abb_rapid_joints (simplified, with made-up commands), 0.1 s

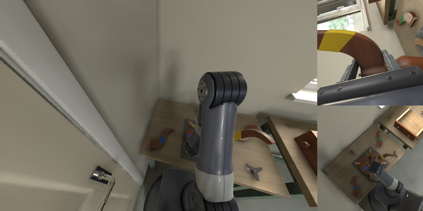R joints -18 44 137 67 -89 87, 395 -104 260, 66 -75 -2, -6 -3 -100, 61. Torso joints 461. Base. Camera 17 174 785, 65 18 -74, 26 -97 0
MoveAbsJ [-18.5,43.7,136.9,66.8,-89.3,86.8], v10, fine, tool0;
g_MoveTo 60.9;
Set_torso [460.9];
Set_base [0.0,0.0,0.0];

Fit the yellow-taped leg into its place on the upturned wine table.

MoveAbsJ [-18.6,43.7,136.8,66.9,-89.3,86.8], v10, fine, tool0;
g_MoveTo 77.9;
Set_base [0.0,-0.2,0.0];
